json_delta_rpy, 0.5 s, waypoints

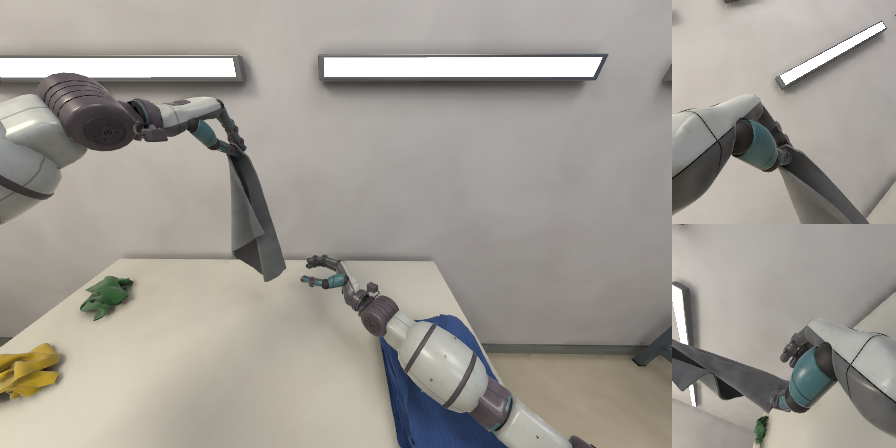R 719 84 1038, 10 99 8, 99 -10 -1, 57, tips 21 19 153, 30 97 154, 6 96 155. L 750 249 1412, 60 -29 -74, -67 33 -67, 0, tips 20 -49 153, 30 -64 155, 4 -62 155. Base. Head 0 30. Camera 172 0 1524, 87 0 -50, 0 -100 0

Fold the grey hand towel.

{"right": {"position": {"x": 0.1, "y": -0.4, "z": -0.1}, "thumb": {"thumb_x": 0.2, "thumb_y": -0.1, "thumb_z": -0.4}, "index": {"index_x": -0.3, "index_y": 0.1, "index_z": 0.5}, "middle": {"middle_x": -0.1, "middle_y": 0.7, "middle_z": -0.2}}, "left": {"position": {"x": -0.1, "y": 0.1, "z": 0.1}, "rotation": {"roll": 0.0, "pitch": 0.0, "yaw": -0.1}, "thumb": {"thumb_x": 6.9, "thumb_y": -37.3, "thumb_z": -17.3}, "index": {"index_x": -1.6, "index_y": 27.8, "index_z": -13.2}, "middle": {"middle_x": 2.2, "middle_y": 11.9, "middle_z": -7.0}}, "base": {"forward": -0.1, "left": -0.1, "turn_left": 0.0}}
